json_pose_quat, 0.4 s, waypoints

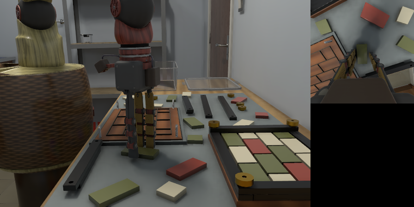R 261 -569 39, 0 -1 -100, -61 -79 0, 48. Camera 140 -1132 268, 26 93 -24, 96 -28 -3
{"arm": {"position": [0.261, -0.569, 0.039], "rotation": [0.002, 0.946, -0.323, 0.002], "gripper": 0.048}}

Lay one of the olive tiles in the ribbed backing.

{"arm": {"position": [0.261, -0.569, 0.038], "rotation": [0.002, 0.947, -0.322, 0.003], "gripper": 0.021}}
